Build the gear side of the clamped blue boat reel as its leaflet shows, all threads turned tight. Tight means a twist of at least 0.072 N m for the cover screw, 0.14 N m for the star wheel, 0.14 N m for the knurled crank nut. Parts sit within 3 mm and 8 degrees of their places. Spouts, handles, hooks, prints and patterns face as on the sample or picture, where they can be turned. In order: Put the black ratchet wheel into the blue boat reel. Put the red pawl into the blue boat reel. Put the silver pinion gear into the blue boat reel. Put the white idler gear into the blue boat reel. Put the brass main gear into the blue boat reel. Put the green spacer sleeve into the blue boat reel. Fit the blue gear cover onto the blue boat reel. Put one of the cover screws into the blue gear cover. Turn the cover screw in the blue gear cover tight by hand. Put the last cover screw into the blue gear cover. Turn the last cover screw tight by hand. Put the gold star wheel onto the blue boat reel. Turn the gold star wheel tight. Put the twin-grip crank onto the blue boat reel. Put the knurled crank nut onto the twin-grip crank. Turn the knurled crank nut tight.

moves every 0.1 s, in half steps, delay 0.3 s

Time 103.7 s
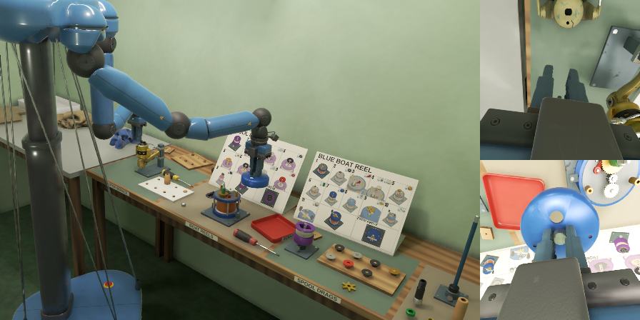C522 R531669633500600500420500560017e455617608 L385690765500600500577500436021e366653690

R495498536500494500500 B503503482
R494498534500494500500 B502503483
R495498531500494500500 B502502485
R495498527500494500500 B502502487
R498498523502496499500 B502502489
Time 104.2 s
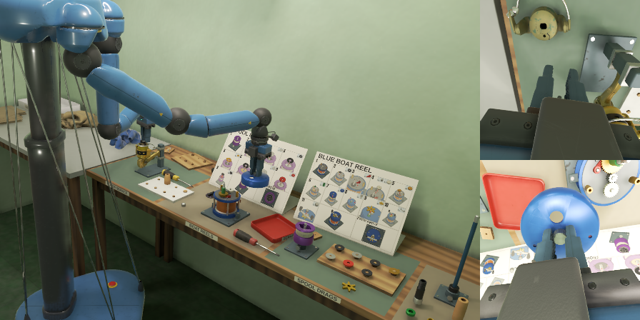C522 R531669633500600500420500560017e455613608 L397690764500600500571500430021e371653691

R499498521502496499500 B501501491
R499498516 B501501492
R498498510500498500500 B501501494
R496498506 B501501496
hold
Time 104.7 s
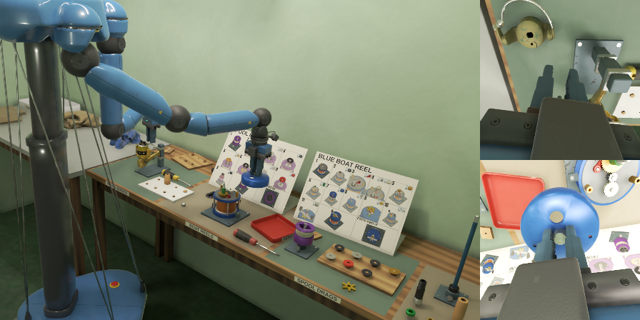C522 R531669634500600500420500560017e455611609 L403691763500600500568500427021e375653691

hold
R500498500
hold
hold
hold
R480498505
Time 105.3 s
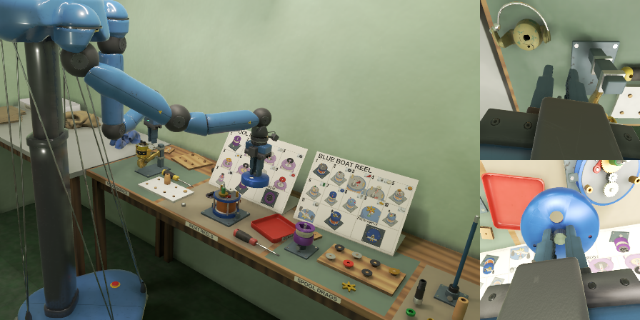C522 R531669633500600500420500560017e455610609 L405691763500600500567500426021e376653692

R456498510
R434500516
R419498521
R415498521
R420502518499502503500
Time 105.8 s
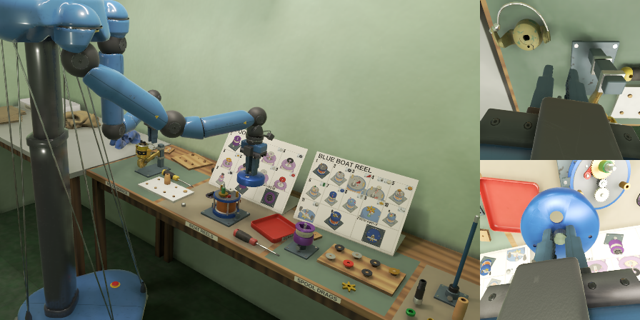C522 R525669635501600500420500560017e451616609 L405691763500600500567500426021e376653692

R442510514
R467518509
R486528502500500500500
R496538500
R500540500
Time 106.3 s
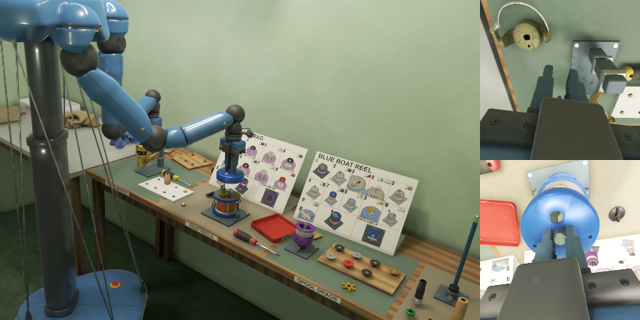C522 R506670640500600500421500561017e436631609 L405690763500600500567500426021e376653692

R500542500
R500538500
R500532500
R500524500
R500516500
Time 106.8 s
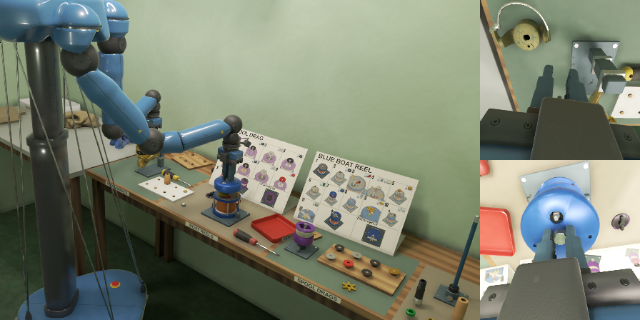C522 R505681640500600500421500561017e433634608 L405690763500600500567500426021e376653692

R500508500
hold
hold
hold
R500500500
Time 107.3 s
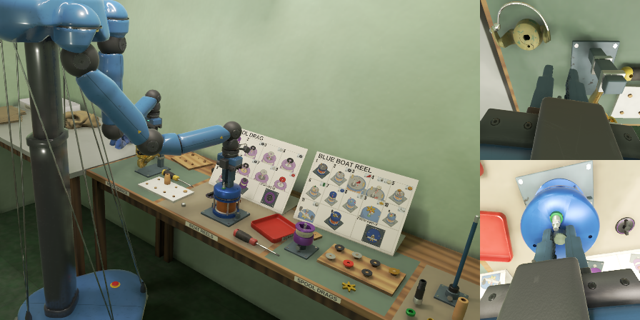C522 R505687640500600500421500561017e432634608 L405690763500600500567500426021e376653692

R500504500
R500508500
R500510500
R500508500500500500510
R500502500500500500506
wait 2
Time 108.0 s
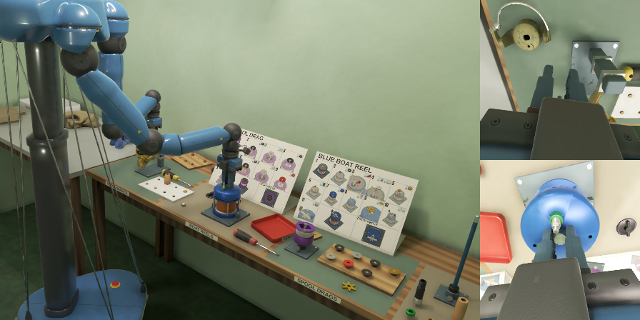C522 R505689640500600500421500561017e432634608 L405690763500600500567500426021e376653692

R498500501
hold
hold
hold
R500478500 L502490508
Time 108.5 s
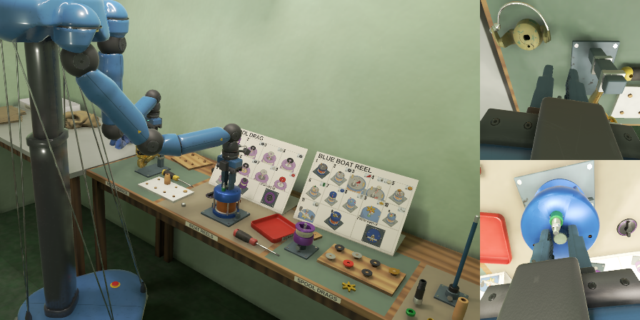C522 R505689640500600500421500561023e432634608 L405690763500600500567500426021e376653692

R499456498 L506482517500498500514
R501442497500498500500 L513484540
R502442490500496500500 L520492566500496500500
R508462465500486500500 L526494583500494500500
R513490439500474500500 L530496590500494500500
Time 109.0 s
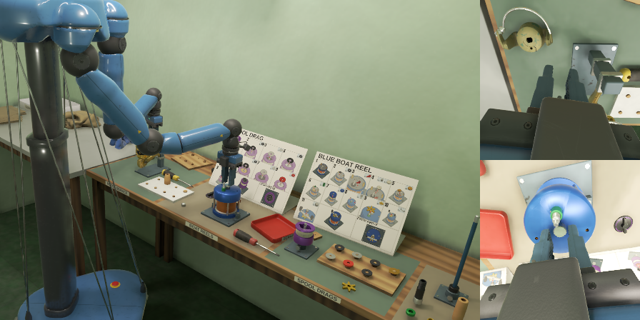C522 R505683640500600500421500561023e432634608 L406688766500600500568500427022e377653694

R517506414498464501500 L530494592500494500500
R520510402498458501500 L530494590502494499500
R518512407501462502500 L527506585502494499500
R515512424500468500500 L524524577502494499500
R510510447500476500500 L519548558502494499500
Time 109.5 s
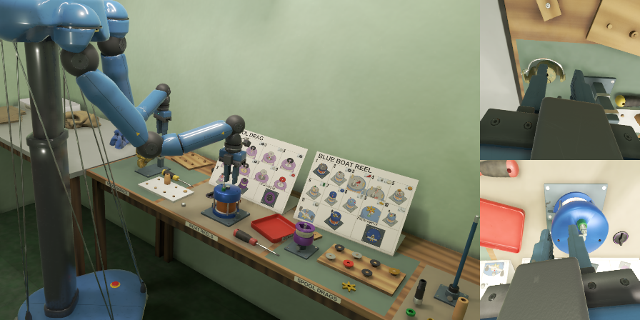C522 R508677625500600500409501541023e433635602 L414687790500600499572500430035e385649716

R505508460500482500500 L510566535500494500500
R497512446500474500500 L505574515500494500500
R487516422499462498500 L502572504502494499500
R468516409499452498500 L498558496
R450514409500448500500 L498540496502498499500
